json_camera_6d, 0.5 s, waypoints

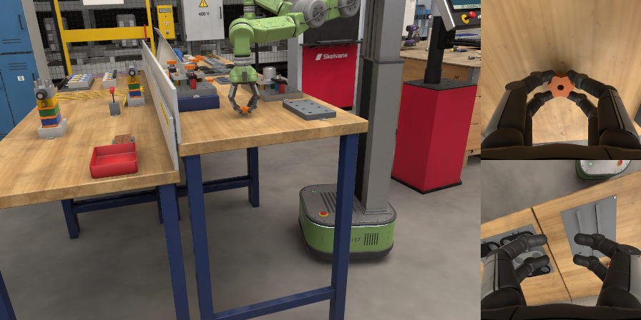R 54 -662 2086, 4 93 37, 1 37 -93, 37, tips 19 -26 131, 18 26 131, -18 26 131, -18 -26 131. L 14 -182 1323, 4 93 37, 99 -8 9, 16, tips 20 15 145, 18 -16 145, -18 -16 145, -18 16 145. Base. Camera 1225, -4 -93 -37
{"right": {"position": [0.054, -0.662, 2.086], "rotation": [0.999, -0.038, -0.007, 0.008, 0.374, -0.927], "gripper": 0.037, "thumb": [0.019, -0.026, 0.131], "index": [0.018, 0.026, 0.131], "middle": [-0.018, 0.026, 0.131], "ring": [-0.018, -0.026, 0.131]}, "left": {"position": [0.014, -0.182, 1.323], "rotation": [-0.112, -0.359, 0.926, 0.993, -0.080, 0.089], "gripper": 0.016, "thumb": [0.020, 0.015, 0.145], "index": [0.018, -0.016, 0.145], "middle": [-0.018, -0.016, 0.145], "ring": [-0.018, 0.016, 0.145]}, "base": [0.000, 0.000, 0.000]}

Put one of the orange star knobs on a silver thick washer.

{"right": {"position": [0.054, -0.662, 2.086], "rotation": [0.999, -0.038, -0.007, 0.008, 0.373, -0.928], "gripper": 0.037, "thumb": [0.019, -0.026, 0.131], "index": [0.018, 0.027, 0.131], "middle": [-0.018, 0.027, 0.131], "ring": [-0.018, -0.026, 0.131]}, "left": {"position": [0.013, -0.219, 1.309], "rotation": [-0.112, -0.359, 0.927, 0.993, -0.079, 0.089], "gripper": 0.001, "thumb": [0.019, -0.010, 0.130], "index": [0.018, 0.023, 0.120], "middle": [-0.018, 0.022, 0.121], "ring": [-0.018, -0.024, 0.120]}, "base": [0.000, 0.000, 0.000]}
